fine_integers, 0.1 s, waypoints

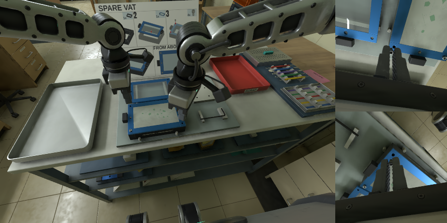R 362 -102 86, 0 0 -100, -81 59 0, 7. L 464 62 81, 0 0 -100, -100 0 0, 7. Base. Head -10 50. Camera 115 -13 411, 63 -11 -77, -17 -99 0
36161,-10189,8565,14168,-28040,-38,676,46364,6214,8070,22234,-22193,33,694,0,0,0,-1683,8787

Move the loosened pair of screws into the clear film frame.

37653,-10554,9004,11362,-29283,-40,5,47859,5802,8628,20129,-24103,8,0,1,6,3,-1681,8784
